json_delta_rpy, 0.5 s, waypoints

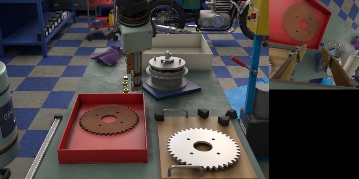R 590 -40 150, -3 45 -89, -22 87 44, 66. Camera 635 -1069 561, -4 91 -41, 100 4 -1

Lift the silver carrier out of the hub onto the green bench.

{"arm": {"position": {"x": 81.1, "y": 168.3, "z": 43.6}, "rotation": {"roll": -12.7, "pitch": -2.5, "yaw": 6.9}}}
